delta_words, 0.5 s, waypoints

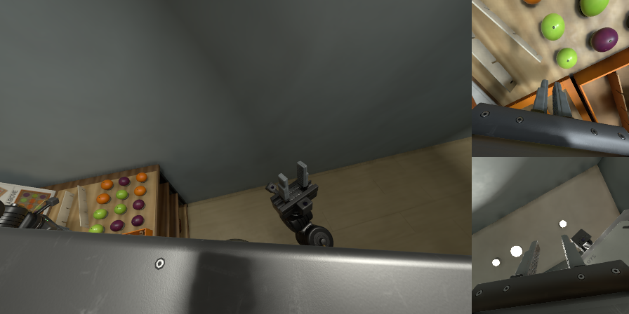R 122 301 159, -29 -94 19, -84 15 -51, 40. L -693 701 106, 0 100 0, 88 0 -47, 10. Base. Camera 829, 0 83 56, 100 0 0

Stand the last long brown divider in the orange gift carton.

R away 1 L right 0 B500500535
